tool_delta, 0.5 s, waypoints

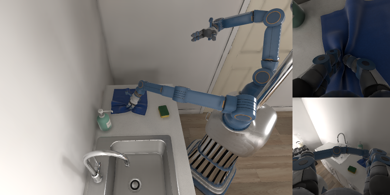R 368 504 980, -66 7 -75, -71 28 65, 115, tips 0 -72 116, 15 70 117, -15 70 117. L -137 981 814, -55 82 -18, -1 20 98, 5, tips 0 15 116, 15 -10 120, -14 -14 120. Camera 1919, 0 74 67, 100 0 0

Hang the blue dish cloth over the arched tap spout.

R500501500 L519485468494501496495t500491500i500505498m498509499
